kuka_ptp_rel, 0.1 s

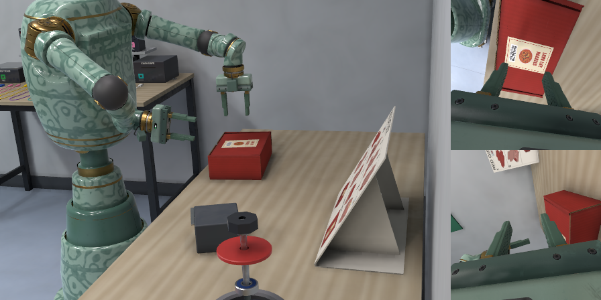R joints 74 25 -131 124 14 -128 74, 421 -89 177, 97 16 -17, -17 -1 -99, 50. L joints 74 19 -74 83 109 -119 19, 509 82 187, 1 1 -100, 99 15 1, 60. Torso joints 376. Base. Camera 1156 -1720 686, -34 89 -31, 94 34 -7

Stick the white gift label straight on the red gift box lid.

L: PTP_REL {A1 1.45, A2 -0.17, A3 0.01, A4 -0.69, A5 1.68, A6 -0.92, A7 0.20}
